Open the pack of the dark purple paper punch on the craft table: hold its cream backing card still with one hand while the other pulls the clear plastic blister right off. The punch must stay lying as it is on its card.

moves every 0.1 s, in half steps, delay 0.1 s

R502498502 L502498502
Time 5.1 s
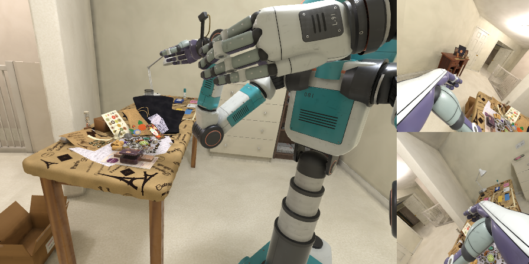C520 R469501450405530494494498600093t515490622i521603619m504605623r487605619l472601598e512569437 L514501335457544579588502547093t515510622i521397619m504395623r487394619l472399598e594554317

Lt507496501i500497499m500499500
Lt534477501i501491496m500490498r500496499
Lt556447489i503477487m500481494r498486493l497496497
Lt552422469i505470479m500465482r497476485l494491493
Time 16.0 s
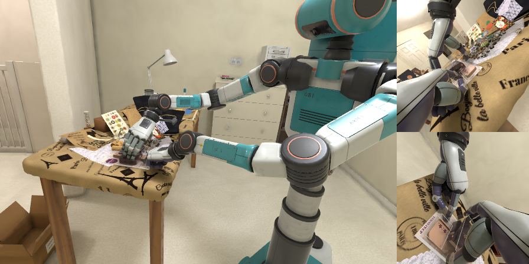C520 R445594436466594500484495401088t514497623i521603619m504598623r487598619l472594602e523552513 L465605421476597510588526461000t533422595i529390616m505471574r492474568l481472565e563554358

hold
hold
R502504502 L500504500
R500502502 L502508500498500498500
R500500502 L504510500
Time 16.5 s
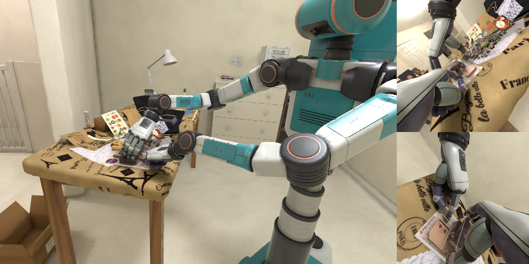C520 R445594436467594500484495401088t514497623i520603619m504598623r487598619l472594602e523552513 L465606421476597510589526461000t533422595i529390616m505471574r492474568l481472565e563554358

L504506500498500498500
R502498502 L504508498
Ri500472504r500494501 L504510498500500496500
R500498500 L504512498
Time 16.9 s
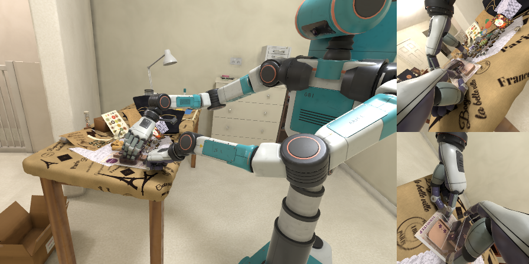C520 R445593436467594501484495401088t515497623i520602619m504597623r487598619l472594602e523552513 L466607421477597510589525461000t533422595i529388615m505471574r492474568l481472565e563554358

R500496500 L504512498498500496500
L504514498496500494500i500505502
L504516498
R500494500 L504518498496500494500i501507503
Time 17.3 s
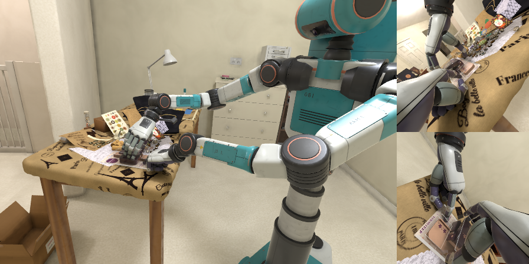C520 R445593436467594501484495401088t515497623i521602619m504597623r487598620l472594602e523552513 L466608421478597510589524461000t533422595i529384613m505471574r492474568l481472565e563554358

L504518498496500492500i500510504
R500494500 L506520496i500511505
R500492500 L506524496494500492500i500513506
L506526496493498490500i500514506
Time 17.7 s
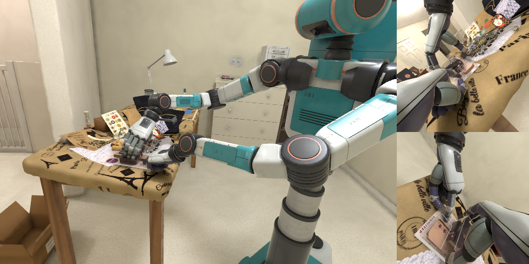C520 R445593436467594501484495401088t516497623i521602619m504597623r487597620l472594602e523552513 L467608421478597510589524461000t533421594i529383612m505471574r492474568l481472565e563554358

R500492500t502545495i500473504m500492500 L508528496t499501502i500516507
L506528496493500490500t499502502i500517507
Li500518508
Lt500503503i500520508
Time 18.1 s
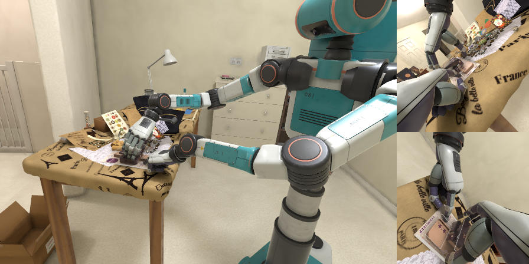C520 R445593436467594501484495401088t516496623i521602619m504597623r487597620l472594602e523552513 L467608421478597511589524461000t532420593i529382612m505471574r492474568l481472565e564555358

Rt501546494 Li500521508
Lt500503504
R500490500 Lt500503504i500522508
L508530496491500488500t500503504i500523508
L510532493t500503503i500524508
L510534493t500504503i499525509
R498488498498498500500t500545494r501494501 L510536493489500487500i499526509
Lt500504504i499527509
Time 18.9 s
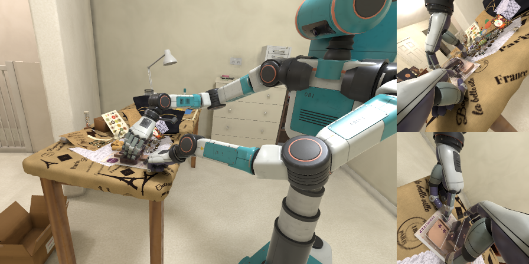C520 R446593436467594501484495401088t516496623i521602619m504597623r487597620l472594602e523552513 L467608421478597511589525462000t533421594i529383612m505471574r492474568l481472565e564555358

L510538493i499528509
R500488500500500500500 Li499529509
Rt499545495m500493500 Lt500504505i499530509
R500492500 Li499531509
